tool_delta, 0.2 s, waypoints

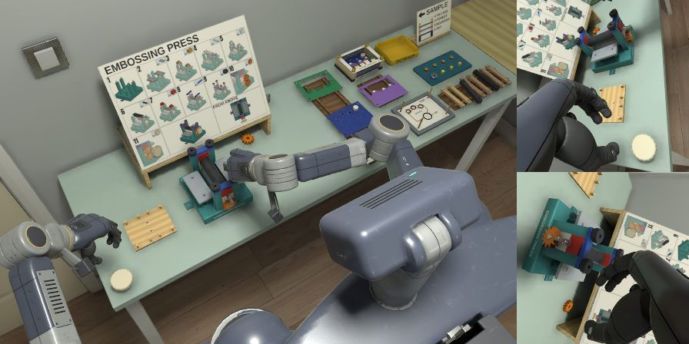R -20 932 695, 21 67 72, -97 22 7, 47, tips 15 16 124, 24 78 125, 6 78 125, -10 41 66, -22 39 60. L -341 922 454, 0 100 0, -48 0 -88, 33, tips 15 -23 124, 24 -71 126, 6 -71 126, -10 -40 66, -22 -39 59. Base. Camera 1124, 0 81 59, 100 0 0

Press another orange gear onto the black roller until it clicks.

R475474536510523518499t500500500i500501500m500501500r500500500l500500499 L500500500500500500501t500500500i501500500m500500500r500500500l500500500 B500500500
